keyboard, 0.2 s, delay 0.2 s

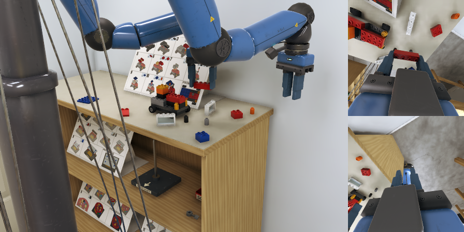R 344 327 999, 0 100 0, 56 0 -83, 24. L 86 328 1135, 1 100 0, 90 -1 -44, 62. Base. Camera 458, -1 36 93, 100 3 0

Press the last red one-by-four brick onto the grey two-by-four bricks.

L> a47 r6 w23 e4 x10
